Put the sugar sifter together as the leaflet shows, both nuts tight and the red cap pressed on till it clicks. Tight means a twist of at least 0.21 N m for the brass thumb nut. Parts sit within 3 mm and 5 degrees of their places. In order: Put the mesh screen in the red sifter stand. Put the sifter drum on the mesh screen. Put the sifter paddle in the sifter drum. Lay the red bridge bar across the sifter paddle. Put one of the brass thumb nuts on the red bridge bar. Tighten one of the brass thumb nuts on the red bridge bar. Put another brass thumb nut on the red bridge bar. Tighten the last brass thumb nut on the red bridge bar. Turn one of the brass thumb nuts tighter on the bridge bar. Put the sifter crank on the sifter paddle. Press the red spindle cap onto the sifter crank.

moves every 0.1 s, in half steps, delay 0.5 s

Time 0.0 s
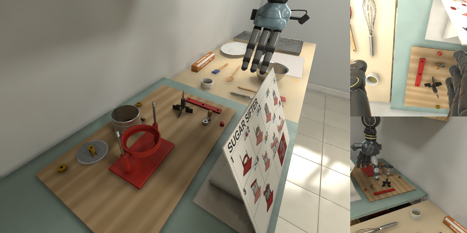C540 R578565408500600500451500413152t500408676i530590678m500590678r470590678e614425324

hold
Re508502503
Re522504507
Re532508509
Re536510510
Re536510510
Re536510510
Re539512511
Re540514512
Re540516512
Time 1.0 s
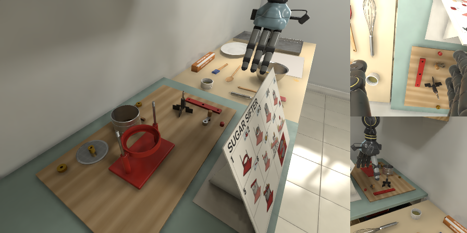C540 R578565408500600500451500413152t500408676i530590678m500590678r470590678e619426326

Re540516512
Re540518512
Re540520512
Re542522513
Re543522515
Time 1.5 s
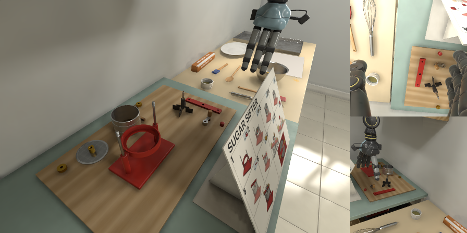C540 R578565408500600500451500413152t500408676i530590678m500590678r470590678e627429328

Re542524516
Re543528515
Re543530515
Re543532518
Re543534518
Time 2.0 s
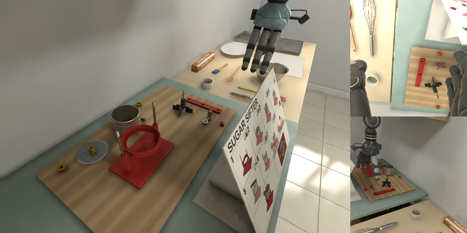C540 R578565408500600500451500413152t500408676i530590678m500590678r470590678e638434331

Re543538518
Re543540518
Re541542519
Re541544519
R499502499e540548520
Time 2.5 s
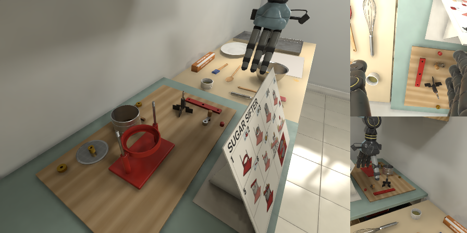C540 R578565408500600500451500413152t500408676i530590678m500590678r470590678e649441335

Re540550520
Re537552520
Re537556520
Re534558520
Re533560522
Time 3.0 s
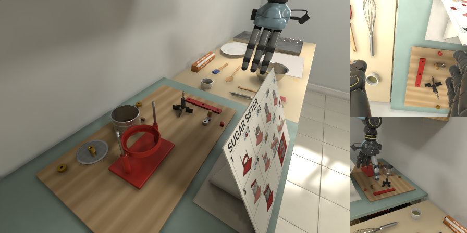C540 R578565408500600500451500413152t500408676i530590678m500590678r470590678e662454341

Re530562521
Re527564521
Re524566521
Re523566520
Re520568519
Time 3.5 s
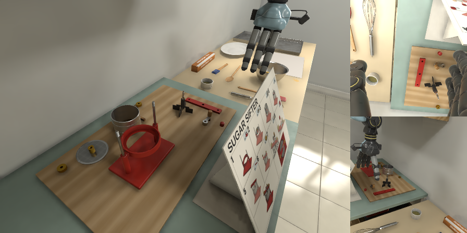C540 R578565408500600500451500413152t500408676i530590678m500590678r470590678e670465345

Re517572519
Re512570519
Re509572519
Re505554514
hold
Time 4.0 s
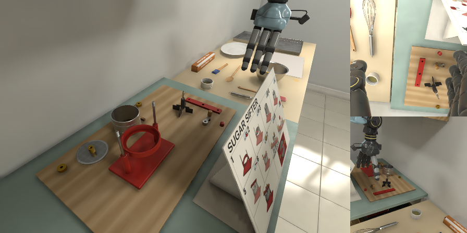C540 R578565408500600500451500413152t500408676i530590678m500590678r470590678e679486351

hold
hold
hold
hold
Ri500504498r500504498
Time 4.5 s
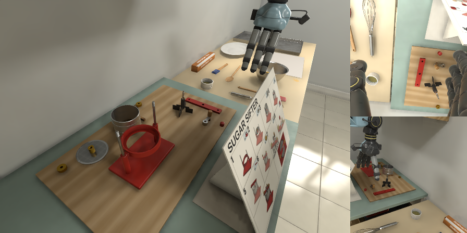C540 R578565408500600500451500413152t500408676i530590678m500590678r470590678e681500355

Ri500515493r500515493
Ri500524487r500524487
Ri500527483r500527483
Ri500521485r500521485
hold
hold
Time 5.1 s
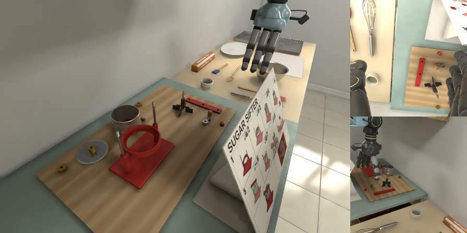C540 R578565408500600500451500413152t500408676i530592677m500590678r470592677e681500355

hold
R483520502t500501500m500499500
R461540508t500504500m500496500
R433558515t500508500m500492500e445528541
R411564518t500510500m500491500e429538550
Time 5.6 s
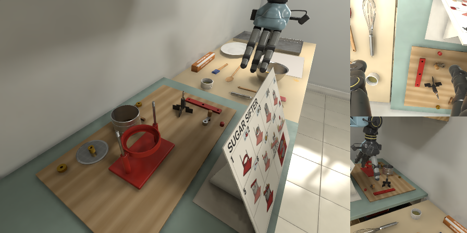C540 R578565408500600500451500413152t500407676i530624657m500590678r470624657e681500355

R396562522t500511500m500490500e412538555
R388552523t500509499m500490499e404530552
R381538521t500507499m500490499e397524547
R377528516t500506500m500490500e390522543
R375516511501494501500t500506500m500490500e389514535
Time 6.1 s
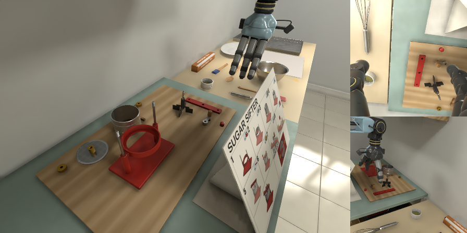C540 R568574410500600499451500413147t500413676i530625657m500583679r470625657e675503360

R372510505501486501500t500507500m500489500e388508528
R373502496501482501500t500508500m500488500e384508524
R372496489501480501500t500508500m500488500e386506517
R374492479501480501500t500508500m500489500e390504510
R376490470504482502500t500509500m500489500e394500504
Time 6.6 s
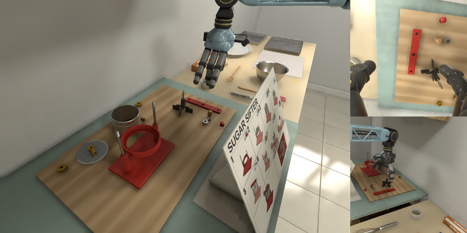C540 R538586416501600499451499413119t500426676i530625657m500568678r470625657e648511373

R379492458504482502500t500509500m500489500e395500500
R382496450501482501500t500510500m500488500e401502495
R388500442501482501500t500510500m500488500e404506492
R392504434501482501500t500509500m500488500e409506488
R398508425501482501500t500509500m500495500e414508486
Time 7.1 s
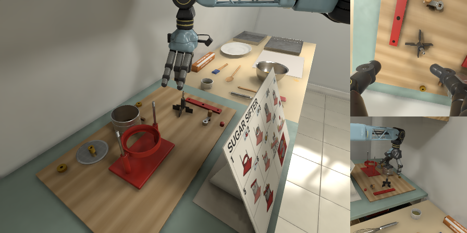C540 R502585412501600499467499405088t500437676i530625657m500549678r470625657e612513379

R402514421501482501500t500510500m500495500e417508483
R408518416501482501500t500511500e419514482
R413524412499482501500t500512499e422516479
R417532408499480501500t500512499e425516476
R421536410501480501500t500505499i500499501m500491498r500499501e429520475
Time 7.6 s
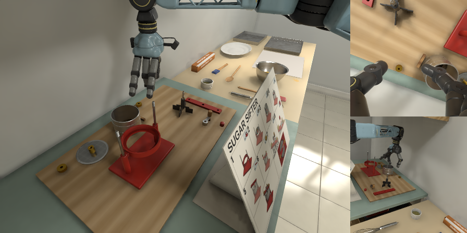C540 R472586397501600499484500401059t500450676i530625657m500532678r470625657e586515377

R426538406501482501500t500501500i500499500m500499500r500499500e426522472
R428542406501482501500t500502500m500501500e434524471
R434546409499482501500t500503500m500499500e435528470
R439546415499484501500t500509498i500500499m500488496r500500499e439526469
R450540429501488501500t500502500i500505495m500502500r500505495e443524470
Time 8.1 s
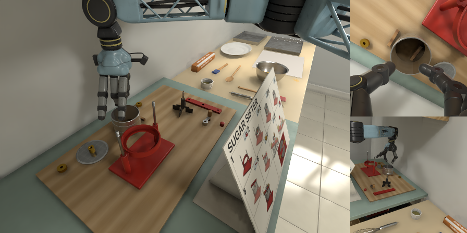C540 R451592376501600499499499400042t500464676i530625657m500529678r470625657e569518372

R460532444501492501500e460522477
R480516469e478510488
hold
R500498500
hold
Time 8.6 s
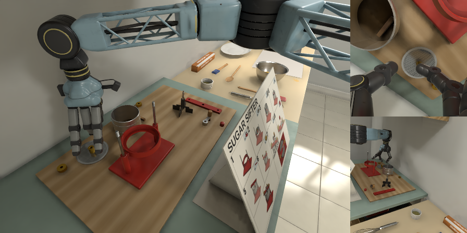C540 R434604353501600500515500401028t500469675i530618663m500521676r470618663e550524364

hold
hold
R495516491
R488536484
R489550485
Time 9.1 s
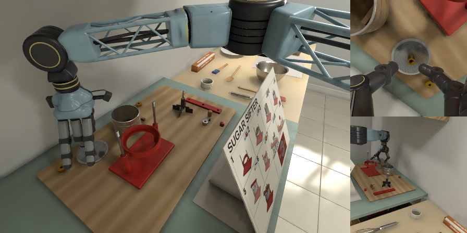C540 R430607347500600500517500401037t500469675i530619662m500529678r470619662e544527361

R495550494
R501540499
R500530500e500528500
R501516501e504518502
R501506501e504508502
hold
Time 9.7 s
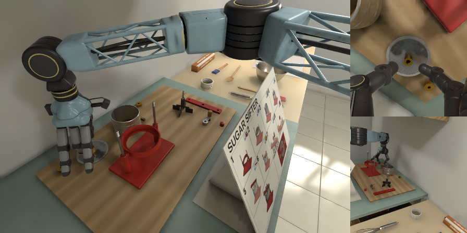C540 R428615345500600500517500401037t500469675i530619662m500529678r470619662e542530359

hold
Rt500501500m500500501
Rt500504500m500496500
Rm500496500
Rt500504500m500495500
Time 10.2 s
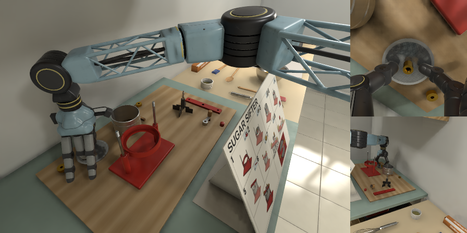C540 R428620345500600500517500401037t500469675i530619662m500529678r470619662e542534359

Rt500504500m500495500
Rt500504500m500496500
Rt500504500m500495500
Rt500504500m500495500
Rt500504500m500495500
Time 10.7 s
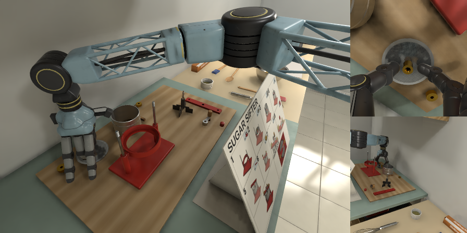C540 R428620345500600500517500401031t500472675i530619662m500526678r470619662e542534359

Rt500504500m500495500
Rt500501500m500497499
Rt500506498i500503497m500489496r500503497
Rt500511495i500499501m500481491r500499501
Rt500513495i500495504m500479491r500495504
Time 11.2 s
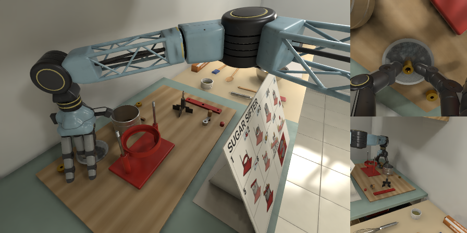C540 R428620345500600500517500401018t500478676i530619662m500519679r470619662e542534359

Rt500514495i500494504m500479491r500494504
Ri500494504r500494504
Ri500494504r500494504
Ri500492505r500492505
hold
R500496500500498500500i500494503r500494503
R500476500i500495502r500495502
R501450504500492500500i500495502r500495502
R507422520500472500500i500495503r500495503e514464509
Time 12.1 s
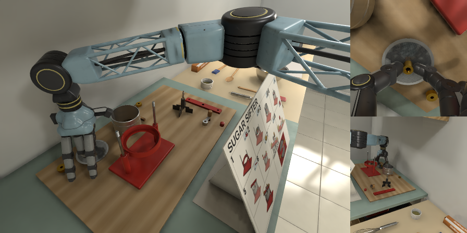C540 R428620345500600500517500401015t500479675i530610668m500517677r470610668e542534359

R515406540499452499500i500494502r500494502e522456512
R532404557499442499500e534452520
R548410559499438499500e551454527
R567430544500442500500e563466534
R578454518500448500500e577480538
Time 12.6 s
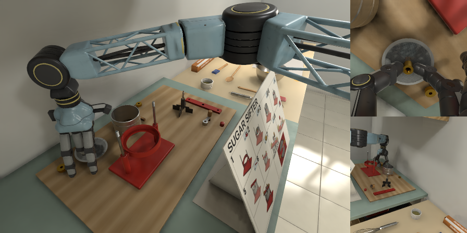C540 R428615345500600500519500402015t500479675i530600674m500517677r470600674e542531360

R589484482499448499500e579490537
R591504458499450499500e575498532
R576516450499466499500e562504524
R555516456499486499500e540504515
R528510475497496497500e517506507
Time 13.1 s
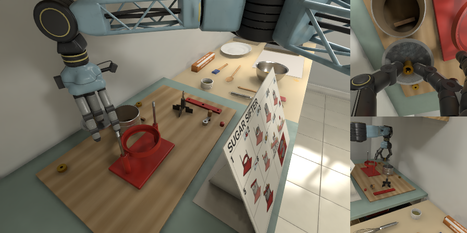C540 R440591358500600500568500427015t500479675i530594676m500517677r470594676e558519368

R509504489e504504502
hold
hold
R512500492
R526502484
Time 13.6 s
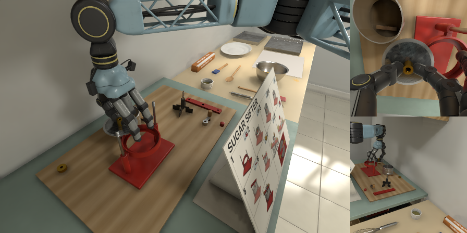C540 R459592348500600500587500450015t500479675i530594676m500517677r470594676e573519374

R536500481e526500508
R539500478e529500509
R541502477500500497500e525498507
R541502477e528496507
R534500480e521496505
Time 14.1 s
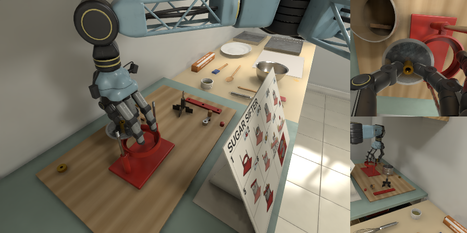C540 R461593347501600499587499450015t500479675i530594676m500517677r470594676e574518374

R526500484e521498505
R513506491e511504503
R504514496
R500520500
R500522500
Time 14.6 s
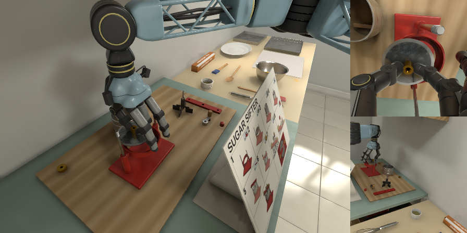C540 R470593341501600499587499450015t500479675i530594676m500517677r470594676e580518376

R500518500
R500516500
hold
R500504500
hold
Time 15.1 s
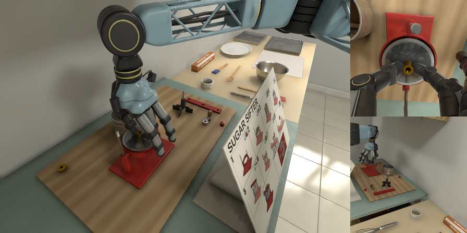C540 R474596339502600499587498450015t500479675i530594676m500517677r470594676e583519377

hold
Rt500507498m500489496
Rt500499500m500499500
Rm500501500
Rt500499500
Rt500499500m500500499
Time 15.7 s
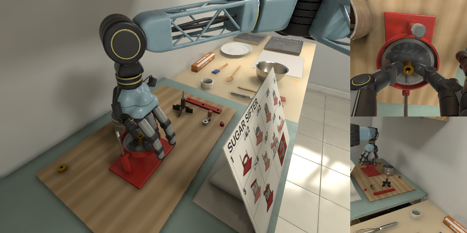C540 R474599339502600499587498450018t500478675i530594676m500519678r470594676e582520377

Rt500498500i500502499m500501500r500502499
Rt500494500i500506498m500506500r500506498
Rt500490501i500517491m500510500r500517491
Rt500489501i500517490m500507500r500517490
Rt500489501i500516490r500516490
Rt500491501i500512492r500512492
Rt500493501i500509494r500509494
Ri500508494r500508494
hold
Rt500497501i500503497r500503497
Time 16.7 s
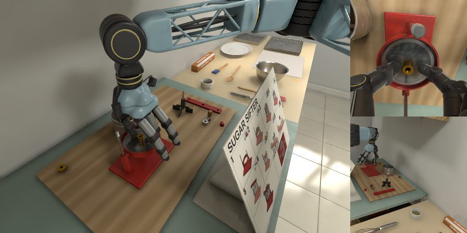C540 R474599339502600499587498450033t500471675i530610667m500527678r470610667e583520377

Rt500498501
Rt500499502i500501499r500501499
hold
Rt500497501i500505496m500503500r500505496
R500490500500504500500t500492501i500503497m500507500r500503497e500500500
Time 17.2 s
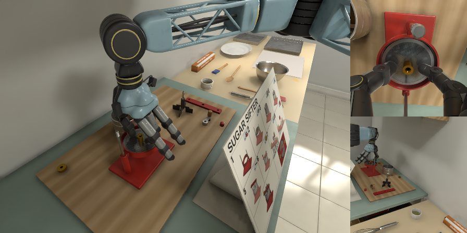C540 R474599339502600499587498450038t500466675i530624658m500527678r470624658e583520377

R500468500500510500500t500488500m500510500e499488499
R498448507500520500500t500489499m500511500e504474499
R496438520500534500500t500491499m500511500e506464497
R493444534500544500500t500491499m500511500e506466497
R489452542500548500500t500490500m500511500e503472497
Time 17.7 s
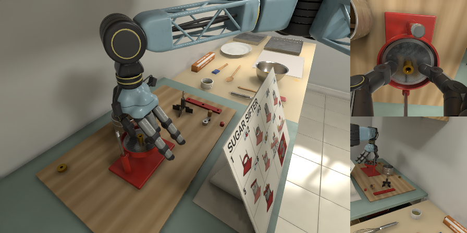C540 R474599339501600499587499450040t500466676i530624658m500529678r470624658e583520377

R486462550500548500500t500489500m500512500e500478497
R483474559500548500500t500488500m500512500e500482497
R481486563500548500500t500488500m500512500e494490497
R478496563500546500500t500488500m500512500e492494497
R474508558501546501500t500487500m500511500e486500496
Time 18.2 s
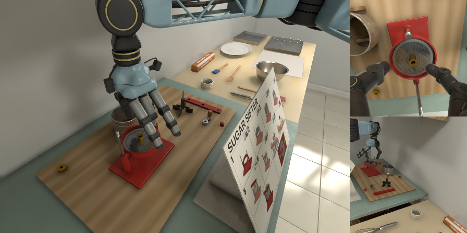C540 R472584346501600499566499425074t500450676i530625656m500547678r470625656e584512376

R469518555503546500500t500487500m500511500e476504495
R466526549503546500500t500488500m500511500e471512494
R465534545503546500500e471518494
R464542538501548501500e468522494
R463546533501548501500t500499500e466522493
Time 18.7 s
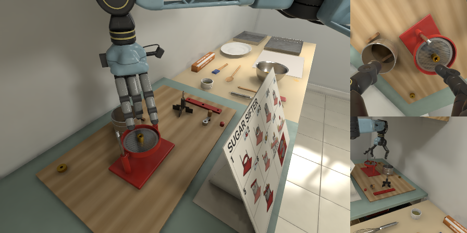C540 R467581361500600498528498404109t500433676i530625656m500565678r470625656e582510375

R463546528503544500500e468524491
R468544524503542500500e468524491
R477532516501530501500
R490516507
hold
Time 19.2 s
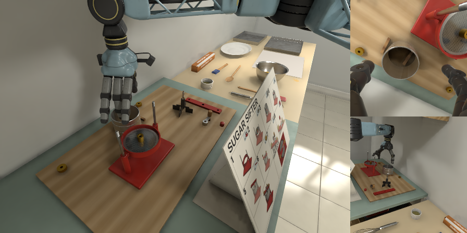C540 R458591373500600499484499401130t500422676i530625656m500575678r470625656e573515373

hold
R500502500501500501500
R499518501
R497534500503500500500
R497546500e494524500
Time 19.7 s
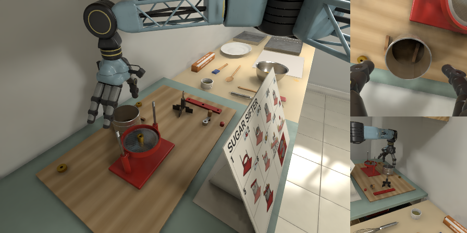C540 R453597377500600499463499407130t500422676i530625656m500576678r470625656e568519372

R499546499e499532501
R500538500e501526501
R500524500
R500512500
hold
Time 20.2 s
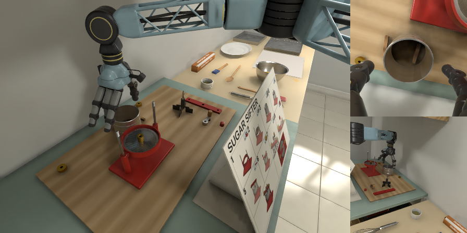C540 R452603377500600501463501407130t500422676i530625656m500576678r470625656e567521372

hold
hold
Rt500504500m500497500
Rt500506500m500496500
Rm500496500
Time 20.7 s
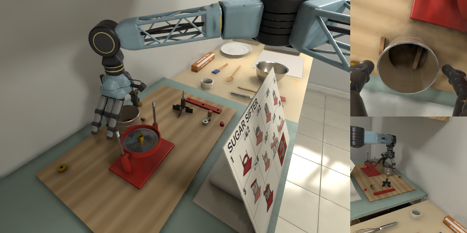C540 R452609377500600501463501407130t500422676i530625656m500576678r470625656e567525372

Rm500496500
Rm500496500
Rt500502500m500495500
Rt500502500m500495500
Rt500503500m500495500
Rt500503500m500495500
Rt500503500m500495500
Rt500504500m500495500
